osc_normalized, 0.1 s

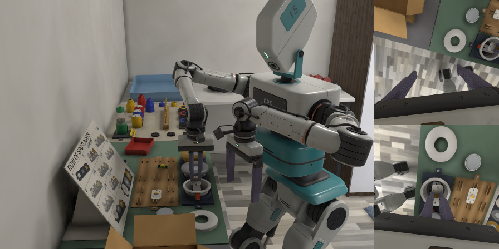R 419 -55 84, 0 0 -100, 92 -39 0, 16. L 388 209 169, 0 0 -100, 0 -100 0, 128. Base. Camera 980 1077 778, -39 -85 -36, -90 43 -1

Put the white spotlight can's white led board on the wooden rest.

[0.076, -0.090, 0.032, 0.000, 0.000, 0.000, 0.80, 0.000, 0.000, 0.000, 0.000, 0.000, 0.000, -1.00, 0.000, 0.000, 0.000]
